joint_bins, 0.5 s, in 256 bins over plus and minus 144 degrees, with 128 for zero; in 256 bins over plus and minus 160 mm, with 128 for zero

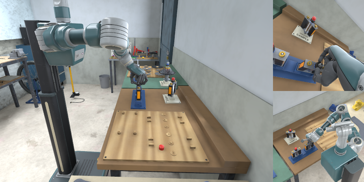R joints 96 24 -111 124 50 -87 116, 455 7 114, 0 -1 -100, 98 -18 0, 12, tips 17 28 107, 18 64 109, 7 45 62, -10 42 56, -22 41 51. Torso joints 736. Base. Camera 498 -870 440, -6 92 -38, 100 7 1

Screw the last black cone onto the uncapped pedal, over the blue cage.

134 138 120 126 134 168 78 41 128 127 127 127 131 128 128 127 132 128 127 131 128 127 130 130 128 128 128
